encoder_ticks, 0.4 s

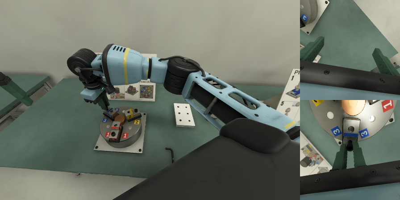R joints 116 4 -83 69 -94 96 -163, 558 19 152, 1 0 -100, -74 67 0, 15. L joints 137 44 -87 93 106 -106 51, 514 252 303, -1 0 -100, 0 100 0, 110. Torso joints 402. Base. Head -26 46. Camera 188 -35 508, 63 -30 -72, -44 -90 0
3367,2092,1103,2831,979,3135,189,15,3602,2552,1057,3105,3250,844,2630,110,402,0,0,2048,1754,2570

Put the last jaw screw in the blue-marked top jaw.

3353,2094,1094,2834,970,3121,190,0,3602,2552,1057,3105,3250,844,2630,110,402,0,0,2048,1755,2570
